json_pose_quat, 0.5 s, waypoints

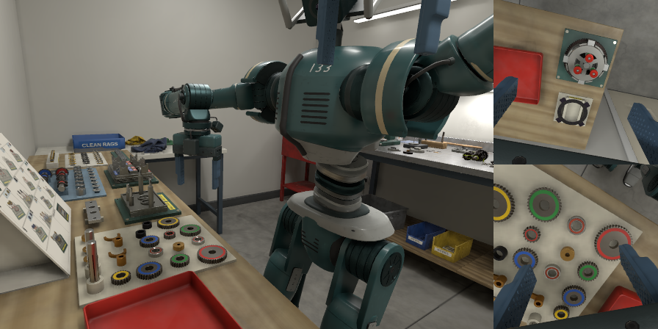R 304 -149 167, -1 -1 -100, -69 73 0, 83. L 289 300 433, 0 0 -100, 0 100 0, 110. Base. Camera 564 515 379, -50 -83 -23, -86 51 3
{"right": {"position": [0.304, -0.149, 0.167], "rotation": [0.005, 0.371, -0.929, 0.003], "gripper": 0.083}, "left": {"position": [0.289, 0.300, 0.433], "rotation": [0.000, 0.000, 1.000, 0.000], "gripper": 0.110}, "base": [0.000, 0.000, 0.000]}

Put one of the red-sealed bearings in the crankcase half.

{"right": {"position": [0.306, -0.147, 0.046], "rotation": [0.003, 0.386, -0.922, 0.000], "gripper": 0.046}}
